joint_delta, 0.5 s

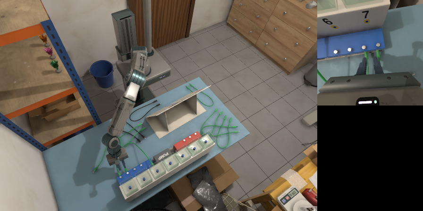R joints 27 63 -31 62 56 50 -67, 649 -447 85, 41 -4 -91, -9 -100 0, 20. Torso joints 509. Base. Camera 1020 -444 1266, -45 29 -84, 52 85 2

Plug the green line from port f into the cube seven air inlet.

R481488390540523431782500 B500500500
